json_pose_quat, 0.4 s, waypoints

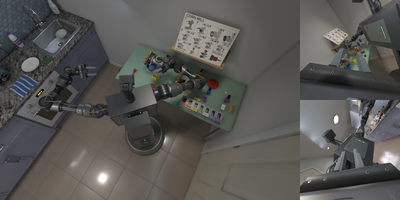R 289 -257 339, -36 89 29, 43 44 -79, 24. L 393 223 431, -32 -95 0, -64 21 -74, 41. Base. Camera -421 -54 1489, 38 -7 -92, -29 -96 -5
{"right": {"position": [0.289, -0.257, 0.339], "rotation": [0.800, -0.525, -0.279, -0.083], "gripper": 0.024}, "left": {"position": [0.393, 0.223, 0.431], "rotation": [0.357, 0.146, -0.692, 0.610], "gripper": 0.041}, "base": [0.000, 0.000, 0.000]}

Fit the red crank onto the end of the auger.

{"right": {"position": [0.325, -0.178, 0.361], "rotation": [0.769, -0.591, -0.208, 0.127]}, "left": {"position": [0.394, 0.223, 0.431]}}
